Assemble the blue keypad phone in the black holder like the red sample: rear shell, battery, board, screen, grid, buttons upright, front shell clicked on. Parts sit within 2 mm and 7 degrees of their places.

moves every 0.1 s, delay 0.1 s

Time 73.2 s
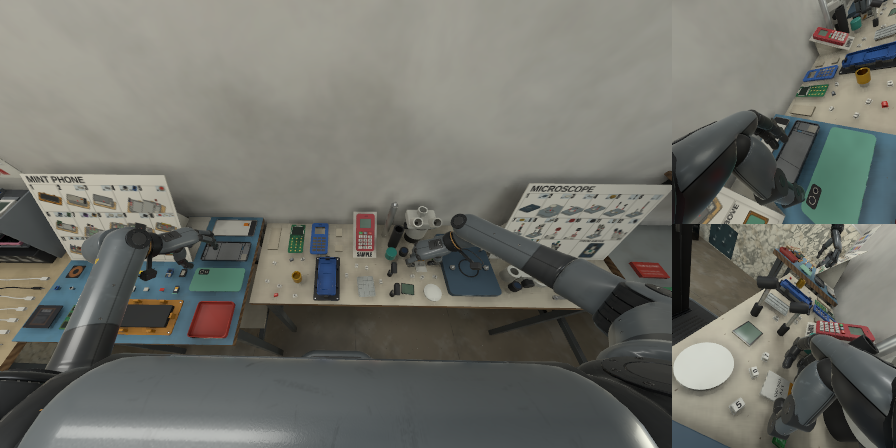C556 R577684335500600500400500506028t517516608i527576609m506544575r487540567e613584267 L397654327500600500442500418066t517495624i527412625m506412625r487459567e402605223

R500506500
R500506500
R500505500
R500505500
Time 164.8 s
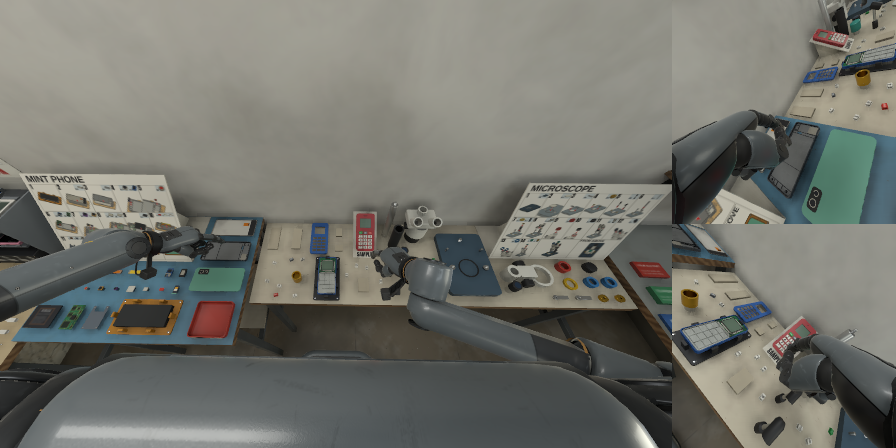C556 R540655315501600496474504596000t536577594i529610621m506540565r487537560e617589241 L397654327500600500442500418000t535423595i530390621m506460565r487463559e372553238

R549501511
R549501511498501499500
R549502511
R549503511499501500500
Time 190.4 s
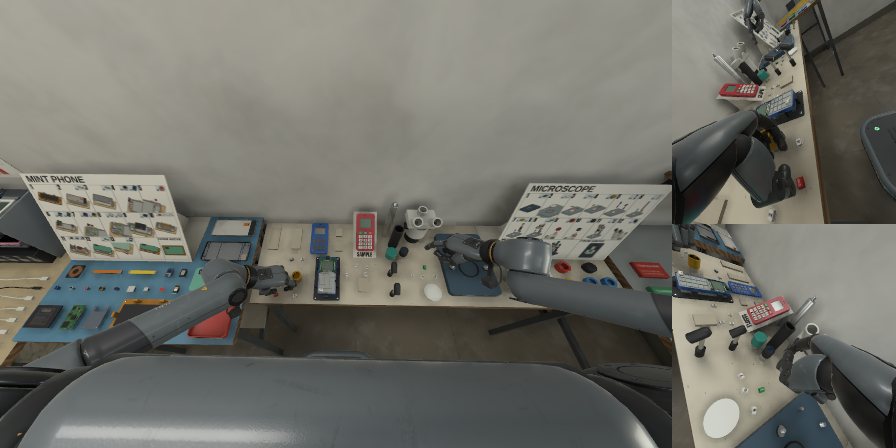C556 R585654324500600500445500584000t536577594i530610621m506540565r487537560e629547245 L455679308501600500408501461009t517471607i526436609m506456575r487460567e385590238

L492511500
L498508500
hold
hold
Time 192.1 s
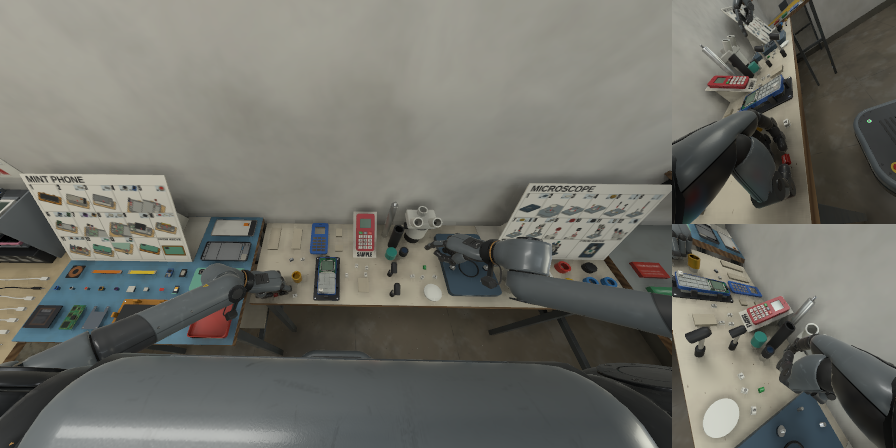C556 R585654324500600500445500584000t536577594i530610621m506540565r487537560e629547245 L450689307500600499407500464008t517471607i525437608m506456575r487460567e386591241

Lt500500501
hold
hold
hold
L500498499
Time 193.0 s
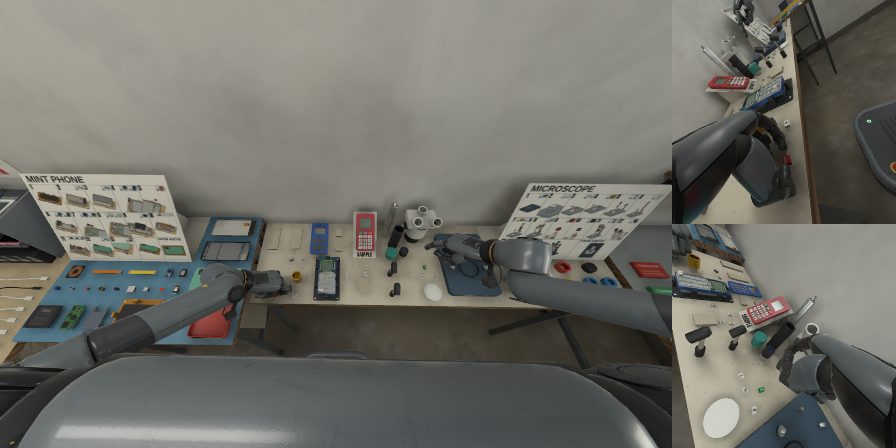C556 R585654324500600500445500584000t536577594i530610621m506540565r487537560e629547245 L450688307500600499407499464009t517471608i525436609m506456575r487460567e385590241

L500500501t500495500i499505500
L500500502
Li499505500
Lt500498500i499505500
Lt500498500i499505500
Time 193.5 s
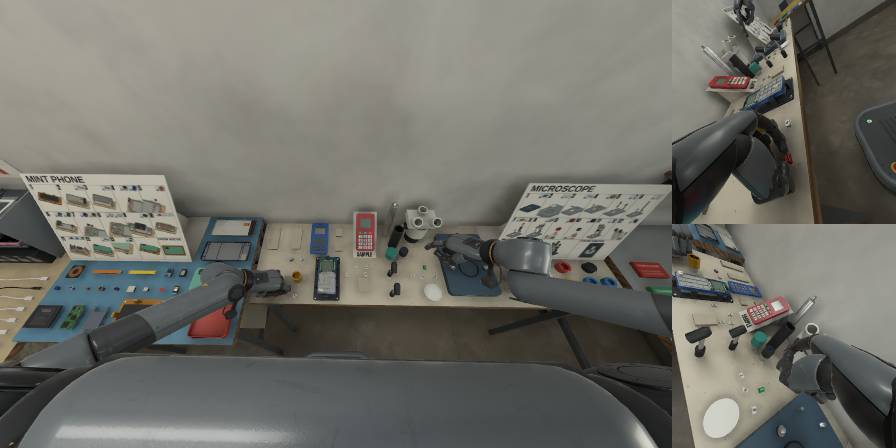C556 R585654324500600500445500584000t536577594i530610621m506540565r487537560e629547245 L450688308500600499407500464002t517467608i525441609m506456575r487460567e385590241

Lt500503499i500501499
Lt501500498i500502498m500500499r500500499
L499499500t501499498m500500497r500500497
L500498500t501497499i500503499
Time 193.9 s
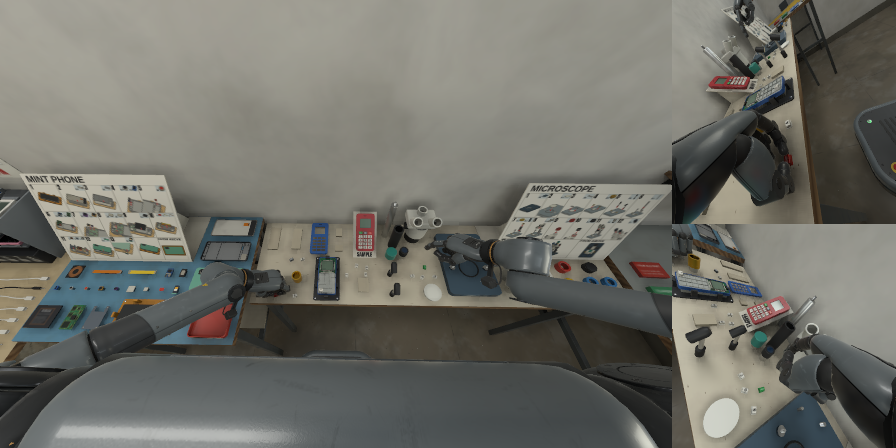C556 R585654324500600500445500584000t536577594i530610621m506540565r487537560e629547245 L450688308500600499407499464002t517468607i525444608m506456575r487460567e385590241

L500496500m500500497r500500497
L500495500m500500497r500500497
L500492500i500503499m500500497r500500497
L502487500t500497499m500500497
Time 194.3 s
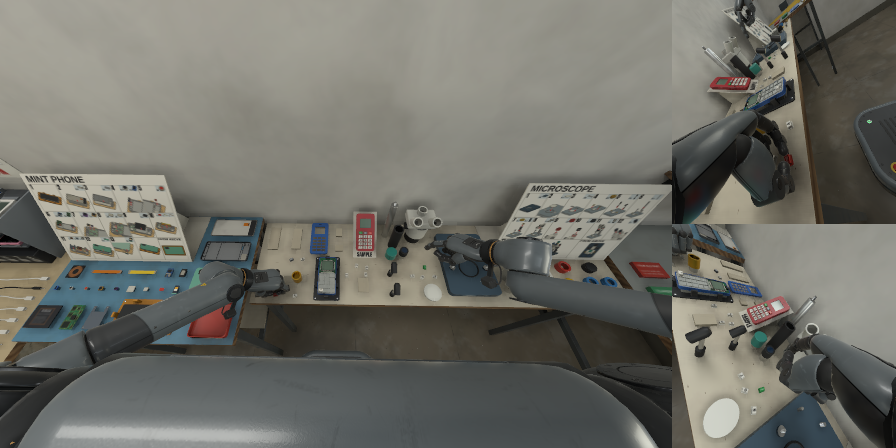C556 R585654324500600500445500584000t536577594i530610621m506540565r487537560e629547245 L450687308500600499407499464001t517468607i525444609m506456571r487460563e385589241

L507478502500501500500m500500497r500499498
L515470504500502499500t500496499i500503498
L526470508500504500500
L535475511500505500500
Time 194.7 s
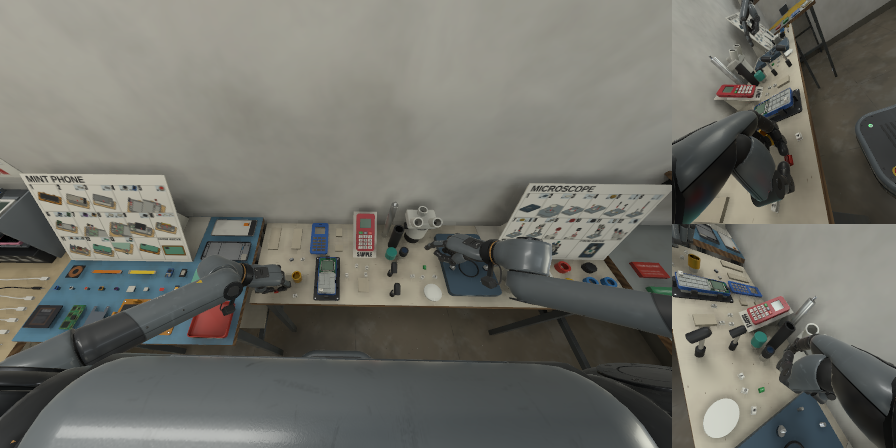C556 R585654324500600500445500584000t536577594i530610621m506540565r487537560e629547245 L453677308500600499406500466001t517468607i525444609m506456567r487459560e383586241

L541482512500506500500
L544487513500506500500
L546492513500506500500
L546497513500507500500
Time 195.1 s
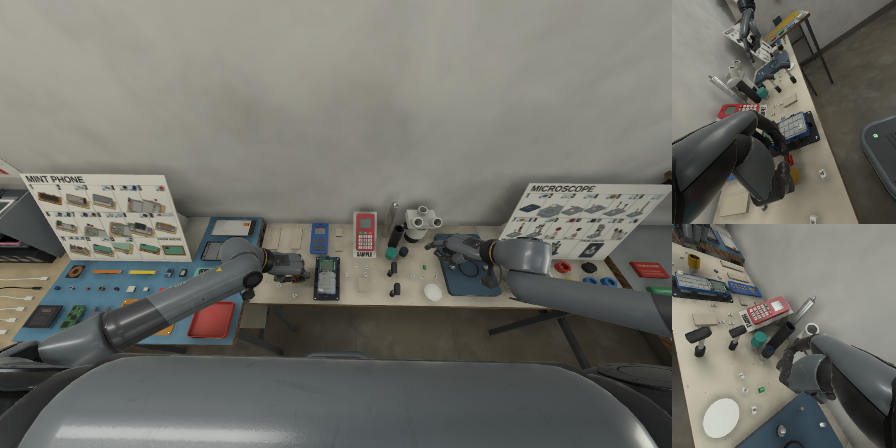C556 R585654324500600500445500584000t536577594i530610621m506540565r487537560e629547245 L468669313500600500404500473001t517467608i525444609m506456567r487459560e388593249

L545502513501507499500
L544506513501506499500
L534513510500504500500
L523518507500503500500
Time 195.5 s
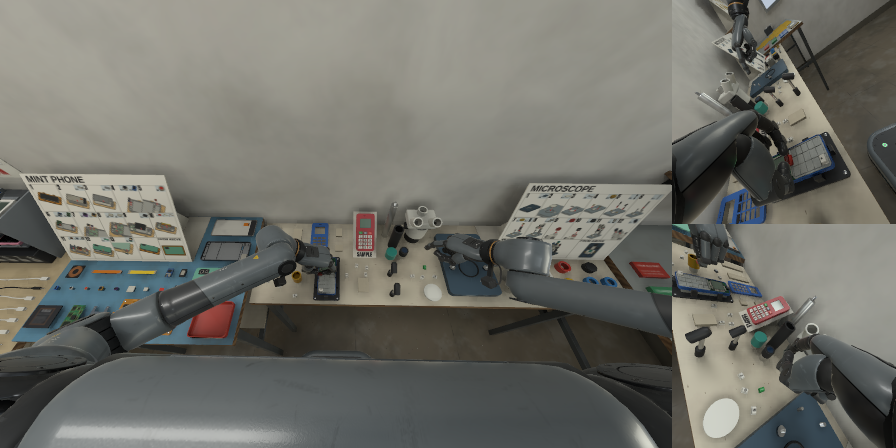C556 R585654324500600500445500584000t536577594i530610621m506540565r487537560e629547245 L490670320500600500401500484001t517467608i525444609m506456567r487459560e401602261

L512518503
L504513500
L500507500
hold
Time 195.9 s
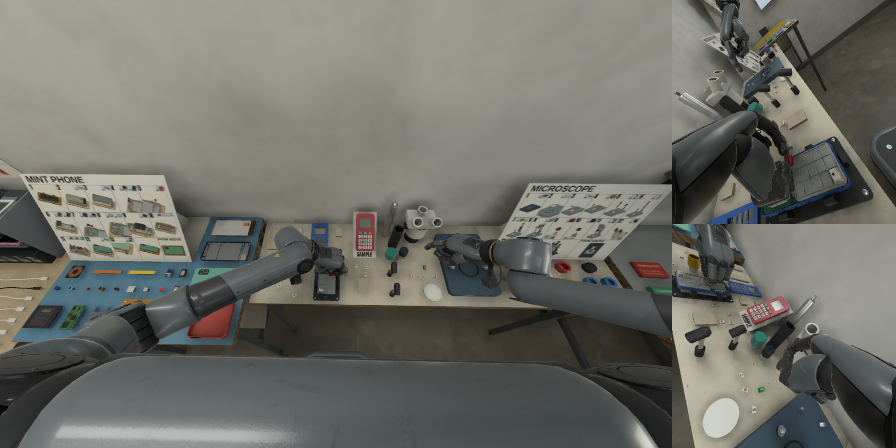C556 R585654324500600500445500584000t536577594i530610621m506540565r487537560e628547245 L497677321500600500401500486001t517467608i525444609m506456567r487459560e408606265

hold
hold
L500501500
L500503501500499500500
L500505501
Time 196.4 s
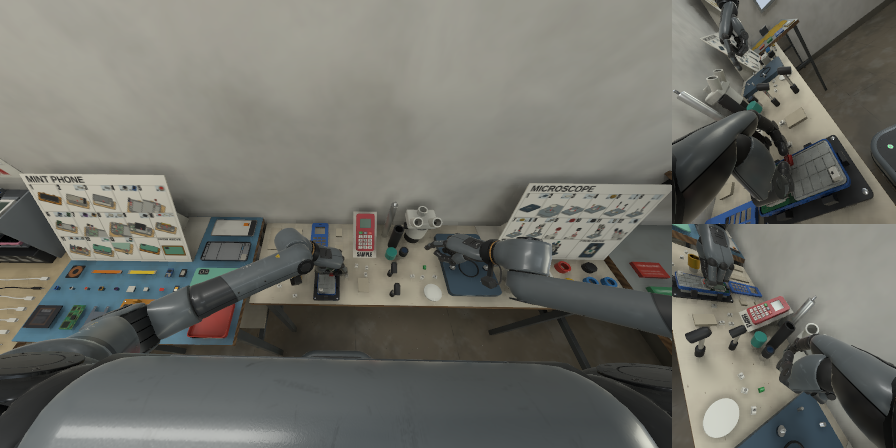C556 R585654324500600500445500584000t536577594i530610621m506540565r487537560e629547245 L497678322500600500401500486001t517467608i525444609m506456567r487459560e408606265

L500505500
L500505500
L500504500
hold
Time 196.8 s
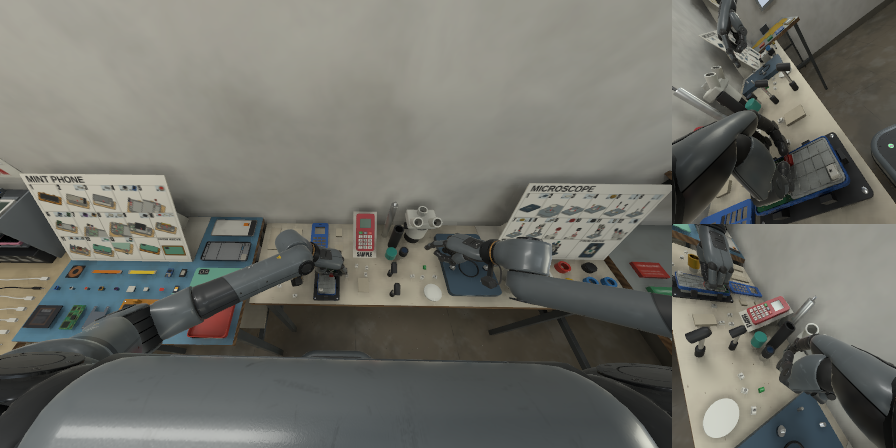C556 R585654324500600500445500584000t536577594i530610621m506540565r487537560e629547245 L497680322500600500401500485001t517467608i525444609m506456567r487459560e409606265

hold
Lt501497499i500503499
Lt500499500i500501500
Lt500501500i500499500
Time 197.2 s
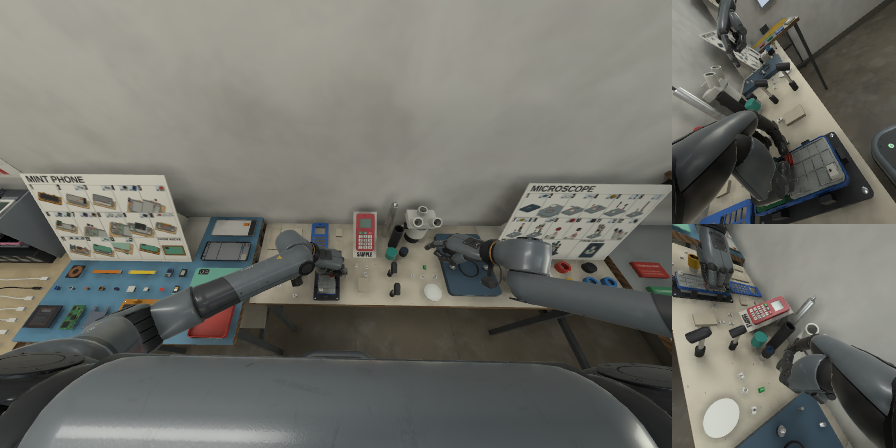C556 R585654324500600500445500584000t536577594i530610621m506540565r487537560e629547245 L497680322500600500401500485001t517467608i525444609m506456567r487459560e409606265

Lt500502500i500498500
Lt500503500i500497500
Li500495500m500500503r500500502
Lt500501500m500500505r500501504
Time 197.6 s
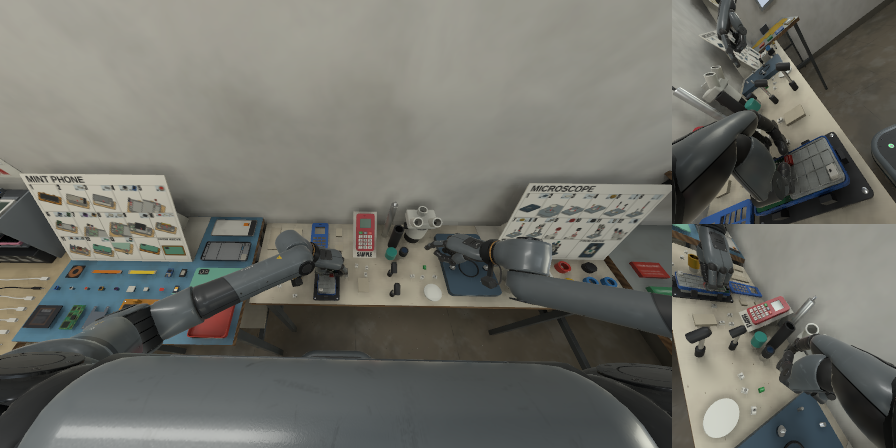C556 R585654324500600500445500584000t536577594i530610621m506540565r487537560e629547245 L497680322500600500401500485003t517469608i525442609m506456567r487459560e409606265

Lm500500506r500501505
Lt500499500m500500505r500501504
Lr500500503
hold
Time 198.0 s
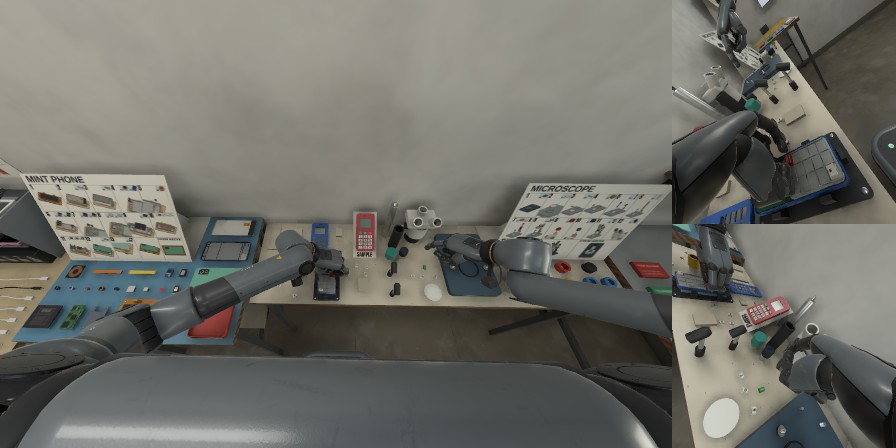C556 R585654324500600500445500584000t536577594i530610621m506540565r487537560e629547245 L497680322500600500401500485006t517470608i525439609m506457573r487460565e409606265

Lm500500501
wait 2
L498494501500502501500
L494488502501505500500
L486490506502511500500
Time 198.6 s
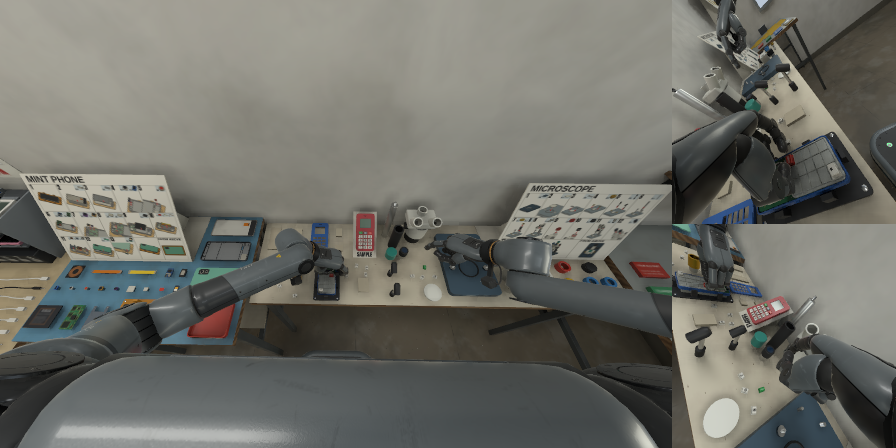C556 R585654324500600500445500584000t536577594i530610621m506540565r487537560e629547245 L496678322500600500401500488005t517469608i525439609m506457575r487460566e409606266

L478495509503517500500
L473498511504522499500e490484516
L471500513504524499500
L471500513504524498500
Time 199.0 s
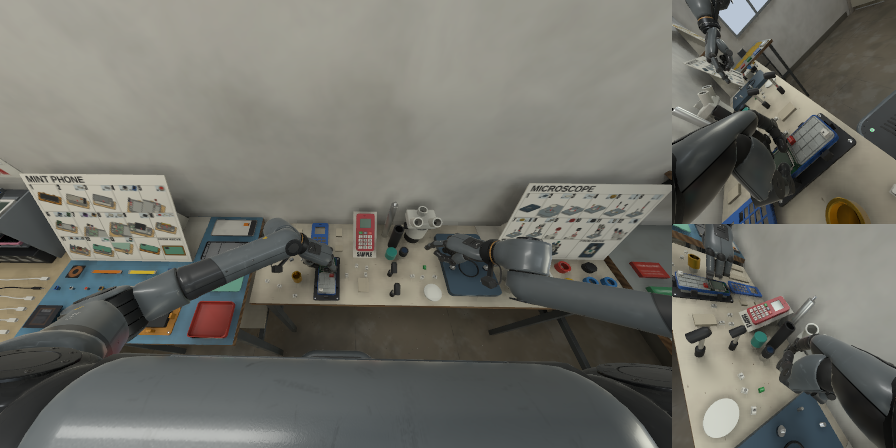C556 R585654324500600500445500584000t536577594i530610621m506540565r487537560e629547245 L486677326502600506401501515005t517469608i525439609m506457575r487460566e404600271

L470500513504524498500
L470500513504524498500
L469500514504524497500
L469502514503524497500
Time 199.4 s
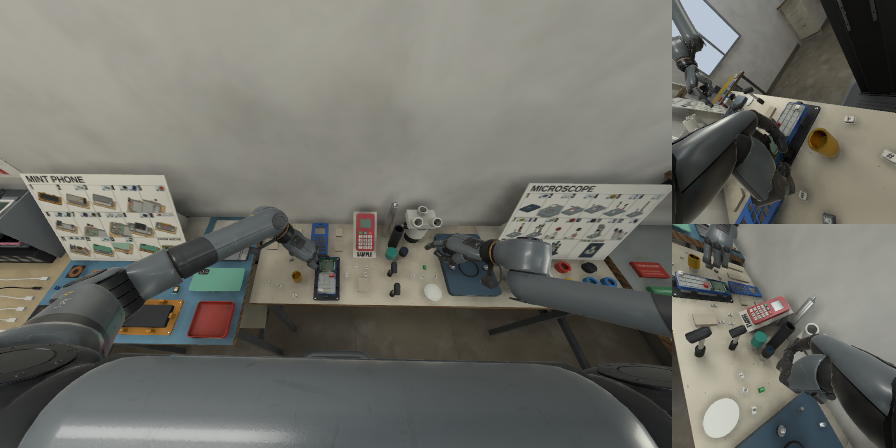C556 R585654324500600500445500584000t536577594i530610621m506540565r487537560e629547245 L473676332508599510413502549005t517469608i525439609m506457575r487460566e402594277

L471504513503523497500
L475508512503520497500
L481513509502516498500
L489514505501510499500
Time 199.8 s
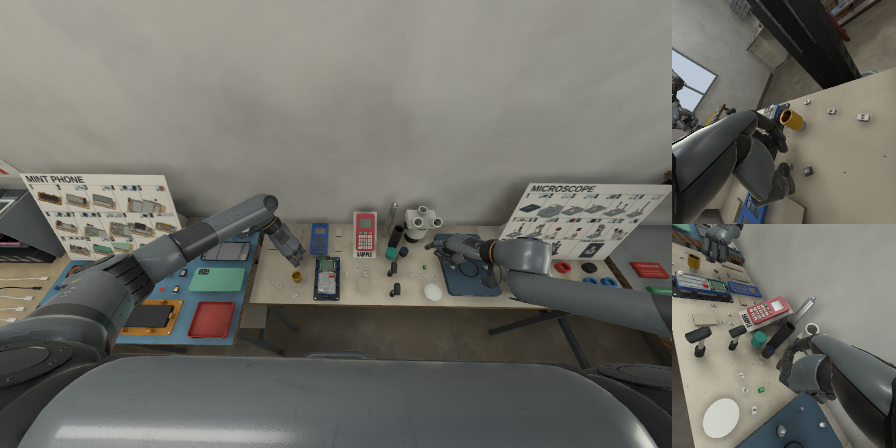C556 R585654324500600500445500584000t536577594i530610621m506540565r487537560e629547245 L463678337516598511431503572005t517469608i525439609m506457575r487460566e405592283

L496512502500504500500
L499507500
hold
hold
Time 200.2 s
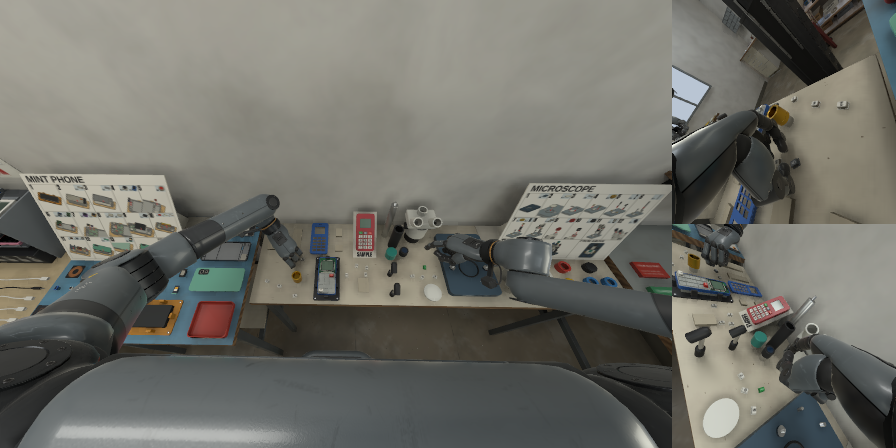C556 R585654324500600500445500584000t536577594i530610621m506540565r487537560e629547245 L460683338518598510438504579005t517469608i525439609m506457575r487460566e410593285

L499501500
L500503500
L501505500
L500506500
L500505500
